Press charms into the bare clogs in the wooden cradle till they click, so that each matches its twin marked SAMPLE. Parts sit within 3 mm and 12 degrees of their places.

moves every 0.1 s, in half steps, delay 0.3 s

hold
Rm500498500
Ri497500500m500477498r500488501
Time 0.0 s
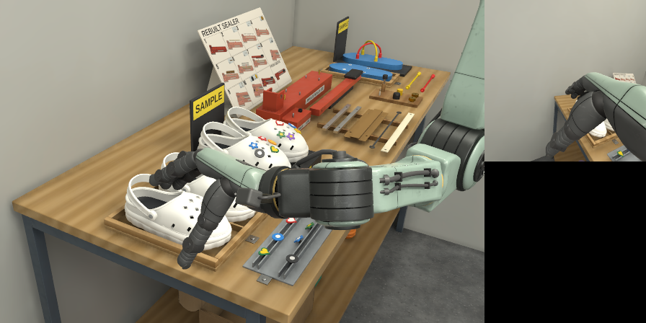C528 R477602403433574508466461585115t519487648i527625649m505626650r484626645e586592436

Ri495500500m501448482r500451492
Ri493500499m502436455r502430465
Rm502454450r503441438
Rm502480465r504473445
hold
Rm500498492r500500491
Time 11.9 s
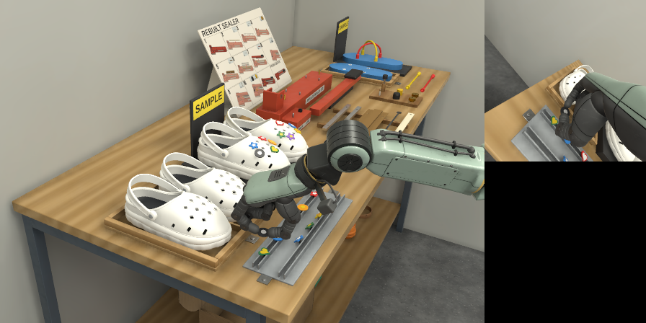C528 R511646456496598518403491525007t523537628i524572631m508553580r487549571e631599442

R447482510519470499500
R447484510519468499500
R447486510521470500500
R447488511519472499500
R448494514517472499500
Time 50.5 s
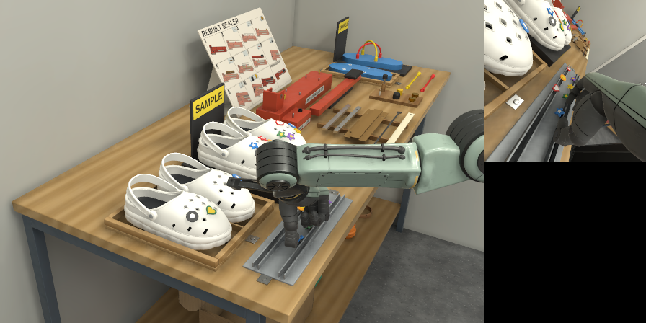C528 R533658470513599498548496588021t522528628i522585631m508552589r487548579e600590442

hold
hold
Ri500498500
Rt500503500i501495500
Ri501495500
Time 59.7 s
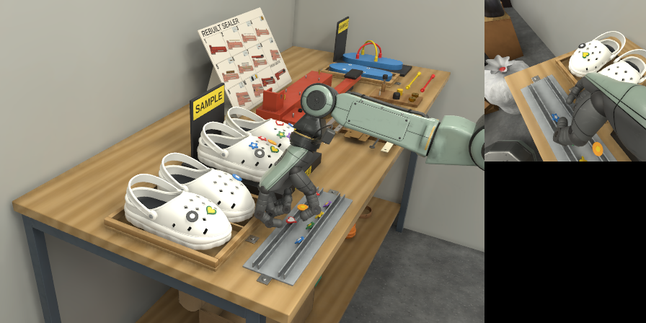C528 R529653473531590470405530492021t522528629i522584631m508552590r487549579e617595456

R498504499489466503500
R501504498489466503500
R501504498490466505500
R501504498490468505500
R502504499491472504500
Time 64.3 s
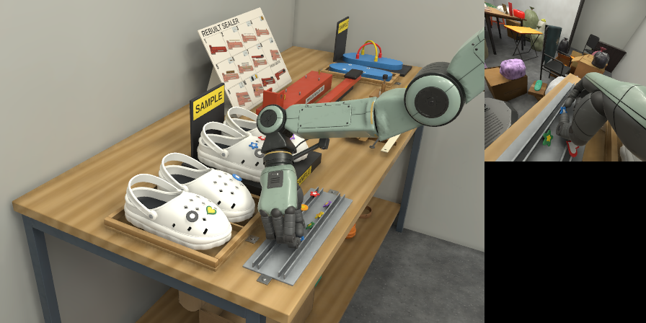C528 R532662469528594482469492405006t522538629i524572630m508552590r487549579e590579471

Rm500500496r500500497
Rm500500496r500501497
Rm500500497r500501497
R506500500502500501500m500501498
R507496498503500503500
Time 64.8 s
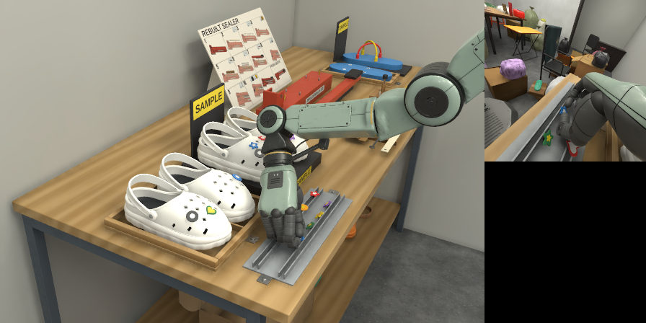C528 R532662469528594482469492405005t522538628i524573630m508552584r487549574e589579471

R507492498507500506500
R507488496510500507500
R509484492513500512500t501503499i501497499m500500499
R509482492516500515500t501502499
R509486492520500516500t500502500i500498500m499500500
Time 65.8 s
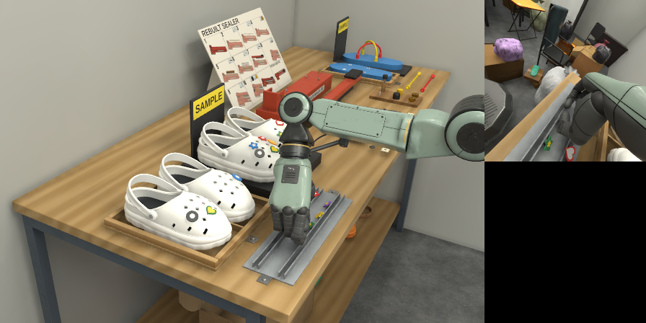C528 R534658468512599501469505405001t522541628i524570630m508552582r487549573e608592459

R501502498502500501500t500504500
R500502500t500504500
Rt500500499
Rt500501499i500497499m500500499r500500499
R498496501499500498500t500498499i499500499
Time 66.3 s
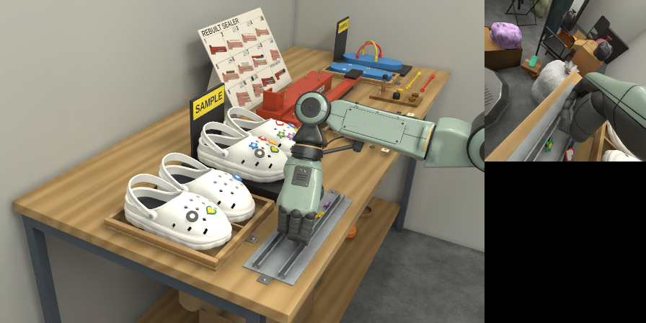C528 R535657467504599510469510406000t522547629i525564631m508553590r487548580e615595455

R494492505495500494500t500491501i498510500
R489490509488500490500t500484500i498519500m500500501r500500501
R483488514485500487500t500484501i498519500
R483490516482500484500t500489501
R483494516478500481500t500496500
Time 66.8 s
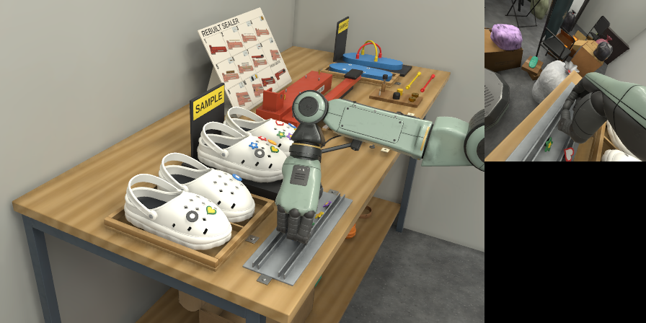C528 R535657468506599508469510405000t522545629i525565631m508553589r487548579e613594456

R485496516478500481500
R485500514482500484500
R489504509487500488500
R496506505490500491500
R499504502495500494500
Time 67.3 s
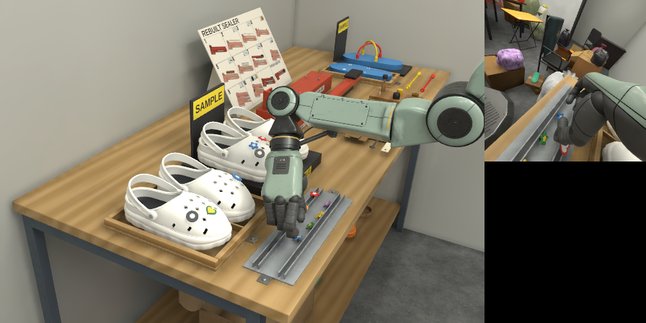C528 R531655471521597490469497405021t522529629i523584631m508553590r487548580e597585467

R499502502
R500500500500500500500
hold
hold
R500502500501500502500
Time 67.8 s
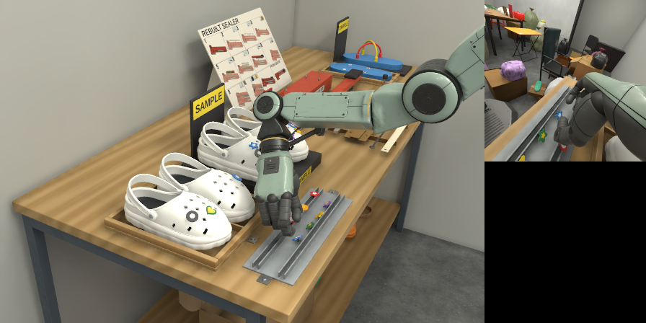C528 R530655472529594482469492405021t522529629i523584631m508553590r487548580e589578473

R502506499503504511500
R507510496506508521500
R512510493511508526500
R512512493512508529500
R510516495508508523500
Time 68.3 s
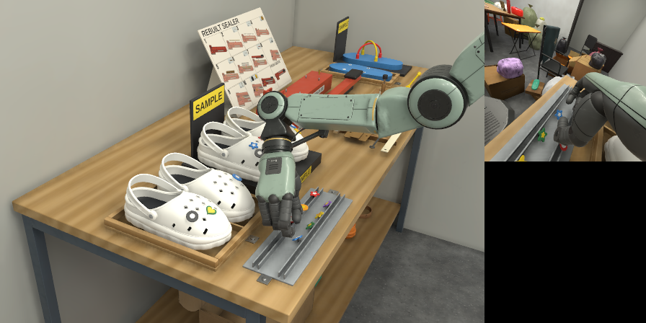C528 R530656472523596483468491406021t522529629i523584631m508553590r487548580e592580471

R505520497
R501520498501500502500
R498514499
R500508500
hold
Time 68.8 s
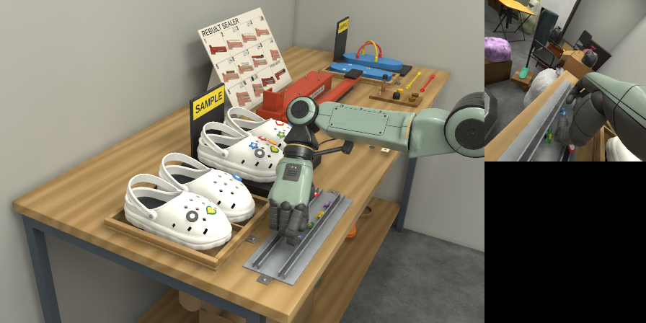C528 R531661471504599490464492407021t522529629i523584631m508553590r487548580e607590463

hold
hold
R500500500
Rt500504500i500496500
Rt500505500i500495500
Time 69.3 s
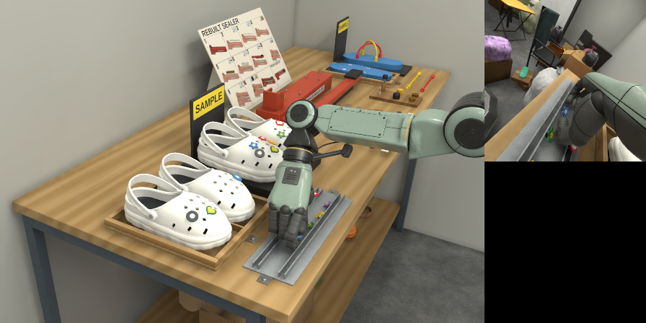C528 R531662471504599490464492407021t522529629i523584631m508553590r487548580e607590463

Ri500495500
Ri501495500
Ri501495500
Rt500501500i501495500
Rt500503500i500495500
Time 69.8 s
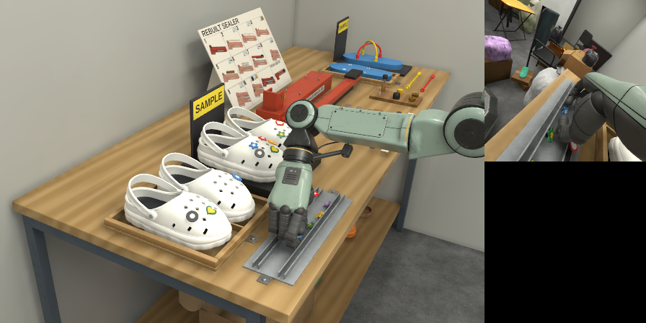C528 R531662471504599490464492407014t522533629i523579631m508553590r487548580e607590463

Rt500504500i500495500
Ri500495500
Rt500499499i500499499
Rt500501498i500498498m500500498r500500498
Rt501502498m500499496r500500496
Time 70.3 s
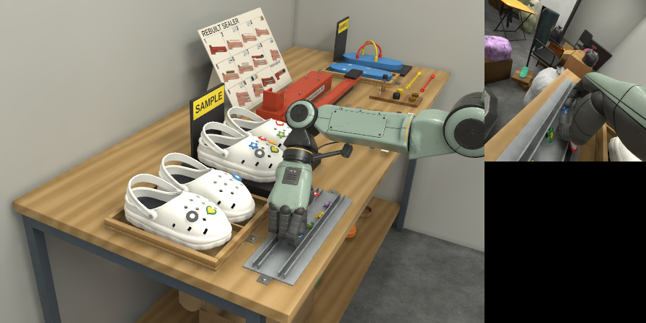C528 R531662471504599490464492407007t522536629i524572631m508553590r487548580e607590463

hold
Rt500503499i500498500m500500496r500500496
Ri500497500m500500496r500500497
Rm500500496r500500497
Rm500500497r500501497
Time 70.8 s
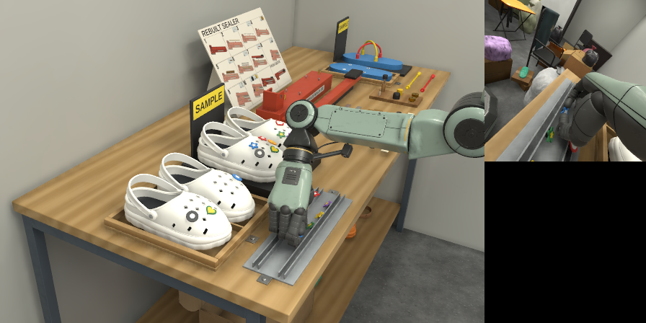C528 R531662471504599490464492407006t523537629i524571630m508552586r487548576e607590463

Rt500501499i500499499m500500499r500500499
Rt500500499i500500499m500500502r500500502
Rt500499500i500501500
Ri500501500
Rt500498500i500501500
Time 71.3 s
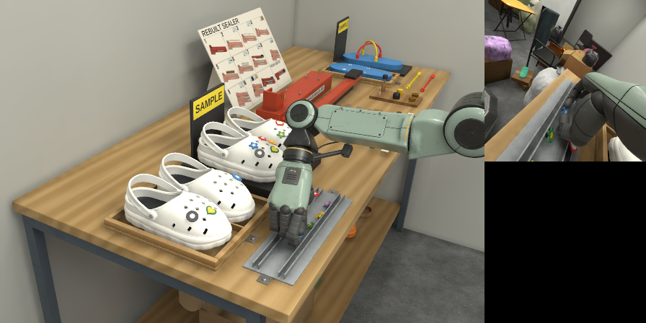C528 R531662471504599490464492407006t522537629i524571631m508552582r487549572e607590463

Ri500502500
Rt500495500i499507500m500500502r500500501
Rt500493501i498510500m500500504r500500503
Rt500493501i499509500m500500504r500500504
Rt500497500m500500503
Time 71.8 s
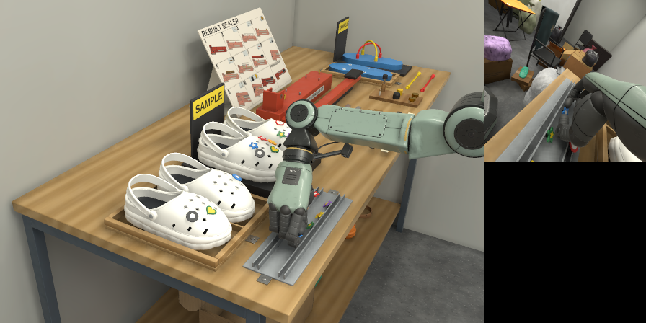C528 R531662471504599490464492407010t522534629i524573630m508552584r487549575e607590463

Rt500500499m500500502r500500502
Ri500501500
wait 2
R499492502
R499484504
R498478506
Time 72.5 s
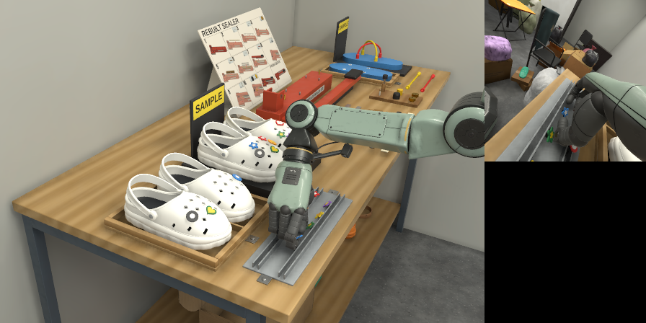C528 R531662471504599490464492407021t522528628i523584631m508552589r487548579e607590463

R498478506
R496478507
R496478507
R496484505
R499494504
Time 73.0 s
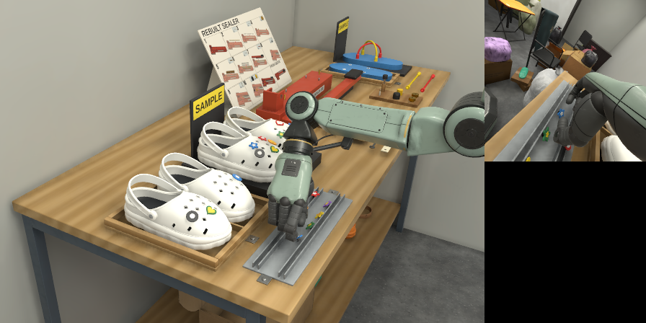C528 R531657472504599490464492407021t522528628i523584631m508552589r487548579e607590464

R499498502
hold
hold
hold
hold
R504516493502508501500
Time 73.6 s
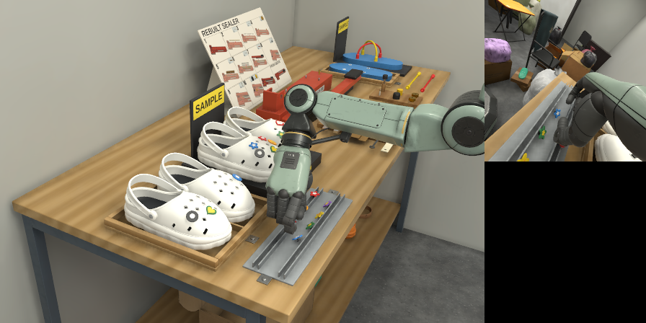C528 R530655473504599490464492407021t522528628i523584631m508552589r487548579e606590464

R508530488502512501500
R507530490501508502500
R504524495
R501518498
R498510499
R500504500
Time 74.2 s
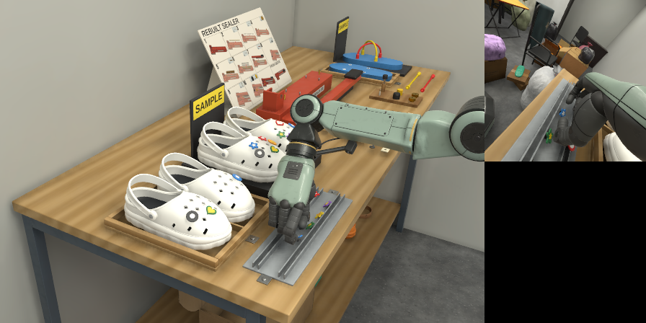C528 R531660471503600491458493409021t522528628i523584631m508552589r487548579e610592462

hold
R500500500
hold
Rt500501500i500498500
Rt500505500i500495500
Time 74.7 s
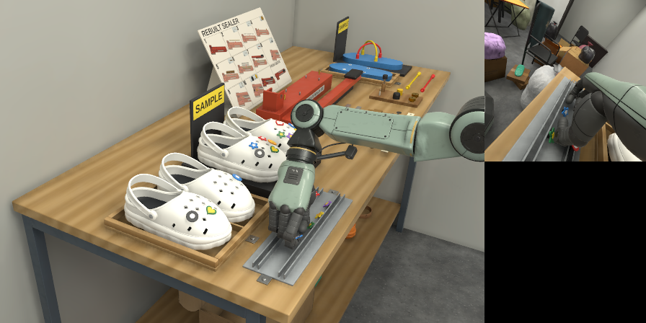C528 R531662471502600491458493409021t522528628i523584631m508552589r487548579e610592462

hold
Ri500495500
Rt500502500i500495500
Ri500495500
Rt500502500i501495500
Rt500503500i500495500
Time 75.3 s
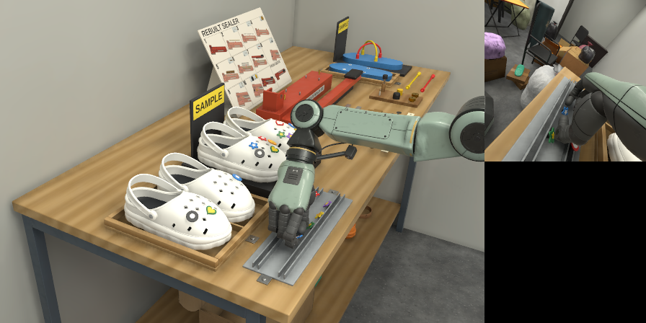C528 R531662471502600491458493409014t522533628i523579631m508552589r487548579e610592462

Rt500504500i500495500
Rt500504500i500495500
Rt500500499i500499499
Rt501502498i501497498m500500498r500500498
Rm500500496r500500496
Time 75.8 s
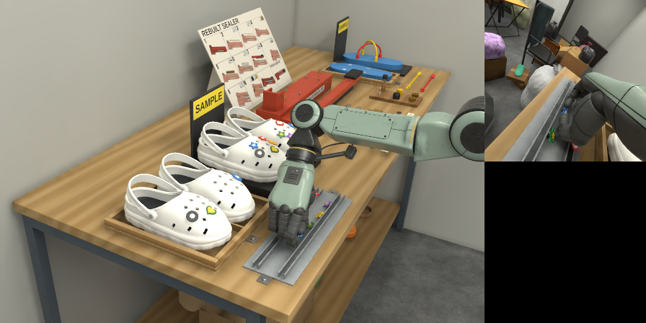C528 R531662471502600491458493409007t522536629i524572631m508552589r487548579e610592462

Rt500503499
Rm500500496r500500496
Rm500500496r500500497
Rr500501497
Rt500502499i500498499
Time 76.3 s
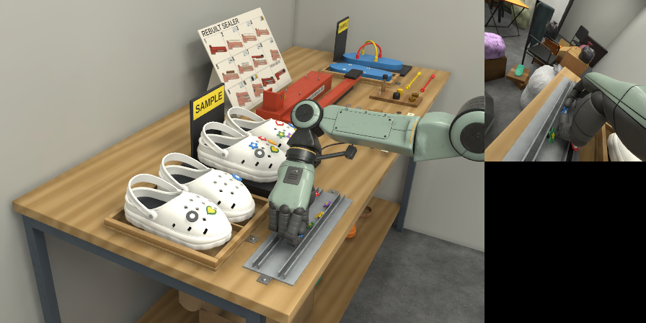C528 R531662471502600491458493409006t523536629i525571630m508552586r487549576e610592462

Rt500501500i500499500m500500501r500500501
Rt500499500i500501500m500500502
hold
Rt500498500i500501500
Ri500501500
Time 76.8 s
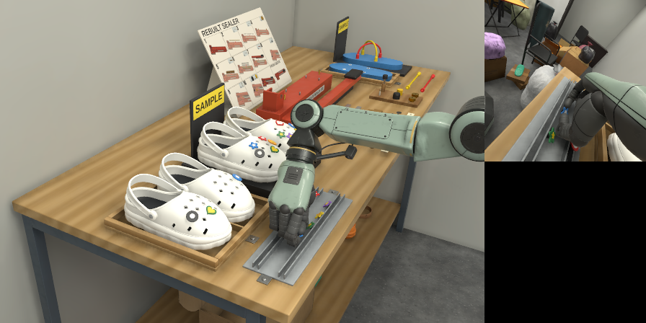C528 R531662471502600491458493409006t522536629i524571631m508552582r487549572e610592462

Rt500497500i500503500
Rt500494500i499509500m500500503r500500503
Rt500492501i498511500m500500504r500500504
Rt500495500m500500504r500500504
Rt500499500m500500503r500500503
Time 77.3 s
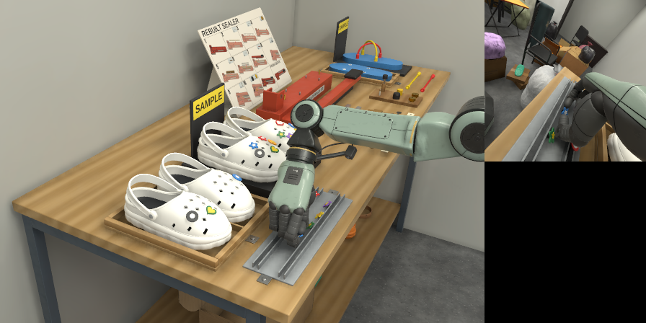C528 R531662471502600491458493409010t522534629i524573631m508552584r487549574e610592462

hold
hold
hold
R499492502
R499484504
R498478506
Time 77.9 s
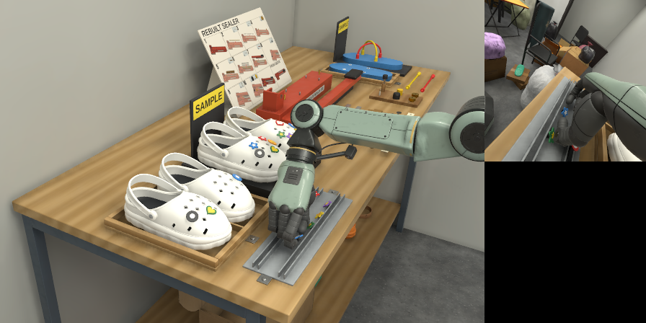C528 R531662471502600491458493409021t522528629i523584631m508552589r487549579e610592462

R498478506
R498478508
R498480508
R498486506
R497492503
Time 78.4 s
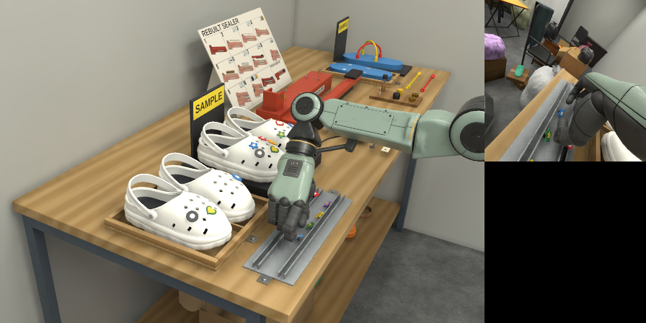C528 R531658472502600491458493409021t522528629i522584631m508552589r487549579e610592462

hold
R500500500
hold
hold
hold
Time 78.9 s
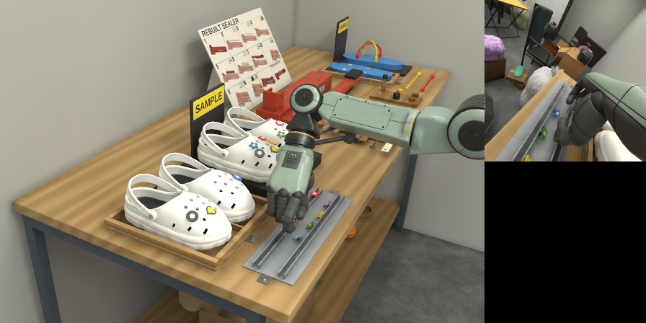C528 R530655474502600491458493409021t522528629i522584631m508552589r487549579e609591463

R506516493498492499500
R510530488496484499500
R505530491496488499500
R501524496
R501516498
R501510498
hold
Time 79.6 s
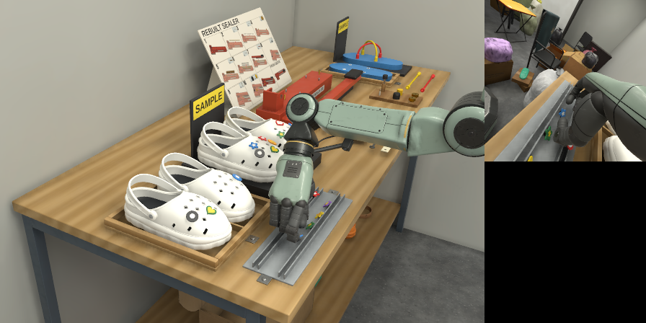C528 R531660472504599489465491407021t522528629i522584631m508552589r487549579e607590464

hold
hold
Rt500504500i500496500
Rt500506500i501495500
Ri501495500
Ri501495500
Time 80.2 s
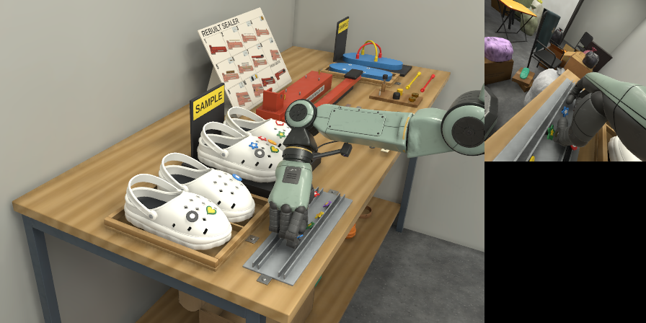C528 R531662472504599489465491407021t522528629i523584631m508552589r487549579e606590464

Ri500495500
Rt500501499i500495500
Rt500503499i500495500
Rt500504500i501495500
Rt500504500i501495500
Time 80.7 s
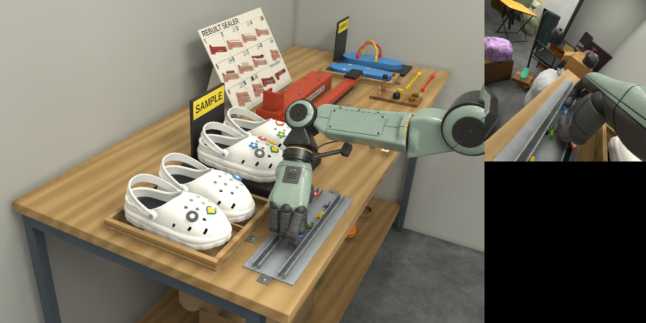C528 R531662472504599489465491407011t522534629i524575631m508552589r487549579e606590464

Rt500499500i500499500
Rt500501499i500498499m500500499r500500499
Rt501502498i500498498m500500496r500500496
Rt501504498i501497498
Rm500500496r500500496
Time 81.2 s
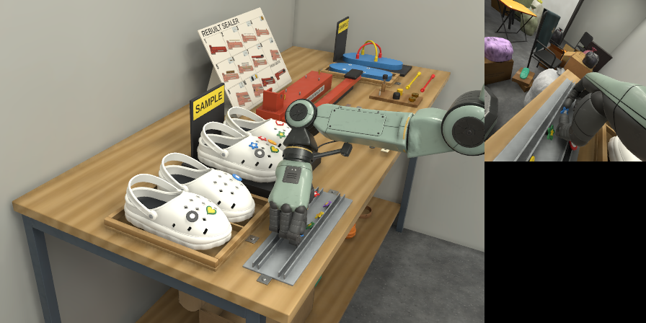C528 R531662472504599489465491407006t522536629i524571631m508552589r487549579e606590464

Rt500502500i500498500m500500496r500500497
Rr500501497
Ri500498500m500500497
R500500500t500502500i500497499m500501498r499501498
R500496500502502499500
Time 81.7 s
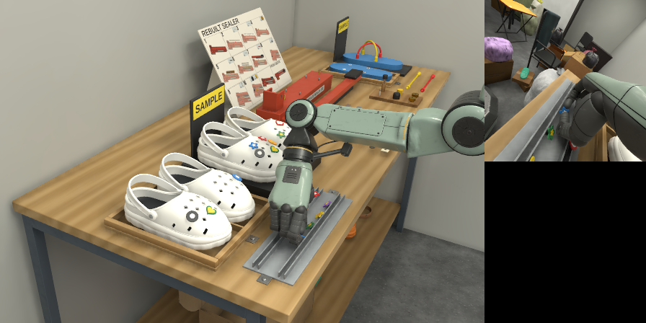C528 R531662472504599489465491407003t522539627i525569630m508552583r487549574e606590464

R500492500505504497500t500503500
R498490499506508495500i500498500
R496488501508514494500i500498500
R496486501511520491500t500502500i500498500
R496486501514524489500t500501501i500500501m499499509r501498509
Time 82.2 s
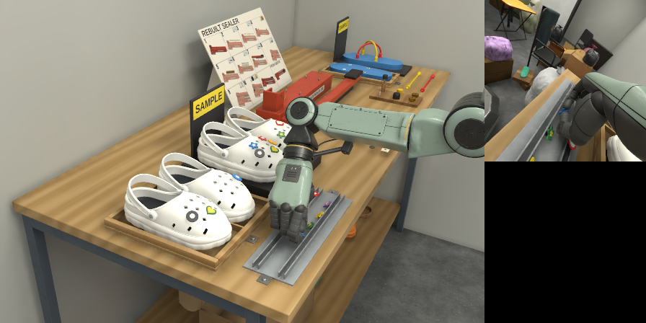C528 R532661472505599491463494407000t522541628i525566629m508553580r486550571e607590463

R494490500514526487500t500504501i500497501
R491492502516528488500t500505501
R491494502516528488500t500505500
R495498503510518493500t500505500i500499500
Rt500501499i500498499r500500499
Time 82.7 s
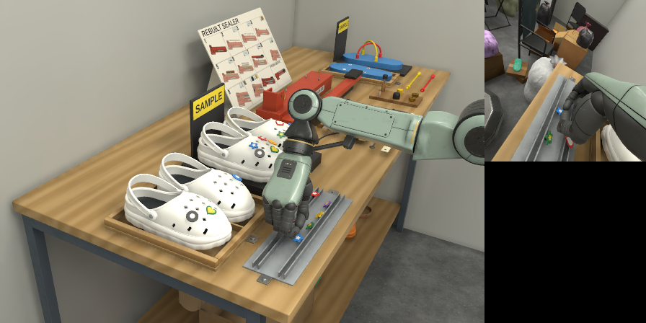C528 R530657472515599501444509418000t522544629i525564631m508552588r487548579e610592460

R500500500t500502498i500497498m500501498r500501497
R500500500500500500500m500500497r500500496
Rm500500496r500500496
Ri500498499m500500496r500500497
R500498500t500501499i500499499m500500498
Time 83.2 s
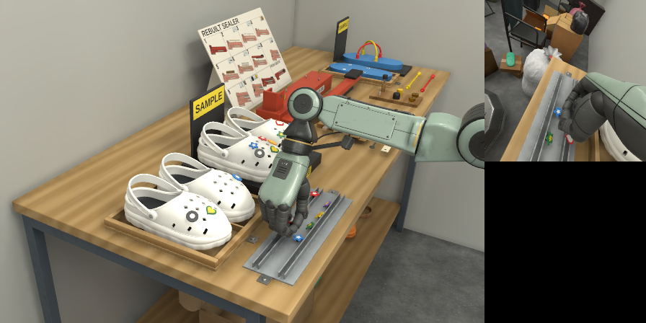C528 R530657473519598505436517425000t522547629i525563631m508552588r487549578e611593458

R501496502498496501500t500495500i499507500m500500501r500500501
R501492502494492505500t500486502i498517501m500500503r500500504
R501490502492488506500t500483501i497520500r500500505
R501488502491484508500t500486502m500500503
R503486505489480509500t500493500m500500503
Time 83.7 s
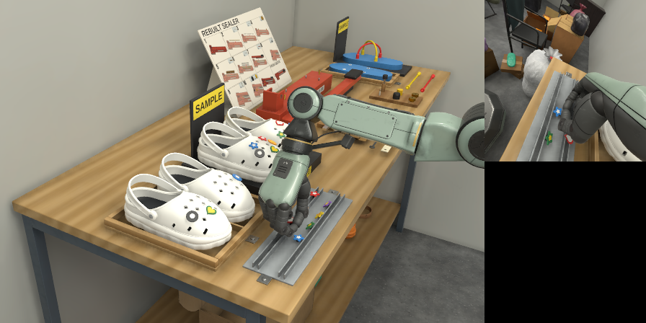C528 R530656473519598505437515424000t522545628i525566630m508552585r487548575e611593458

R505488506487478509500t500498499i500502500
R503494505486476511500
R501500504486478511500
R503504503490482507500
R503506503492486506500
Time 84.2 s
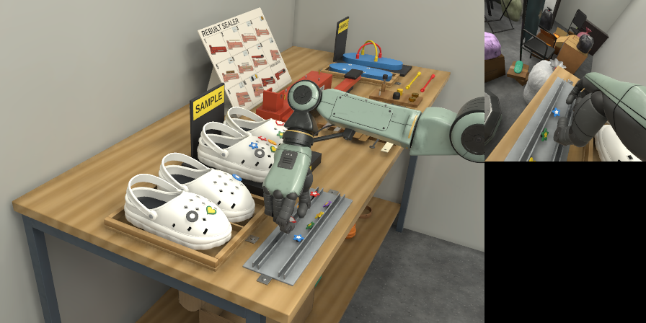C528 R530653474510599497452502413020t522529629i523584630m508552589r487549580e609592461

R502506501494490505500
R500504500495494503500
R500502500
hold
hold
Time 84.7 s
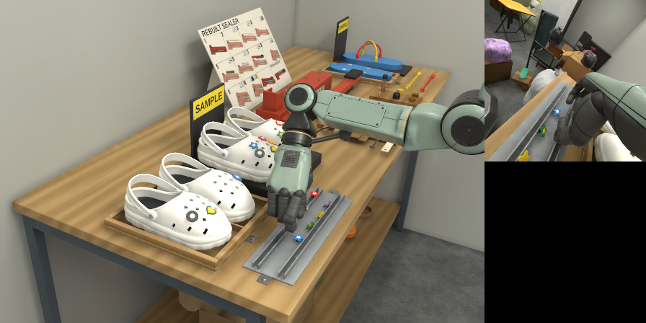C528 R530654474504599490465492407020t522529629i523584630m508552589r487549580e606590465

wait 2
R506518487508500507500
R509532476514500510500
R510532480510500507500
R502522492
R500518500
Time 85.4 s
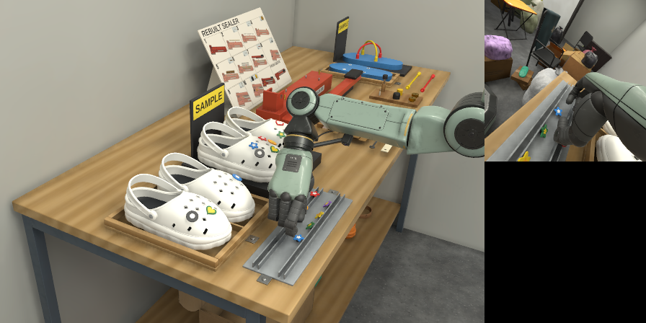C528 R531657473501600493466493406020t522529629i523584630m508552589r487549580e608591464

R499512502
hold
R501500498
hold
hold
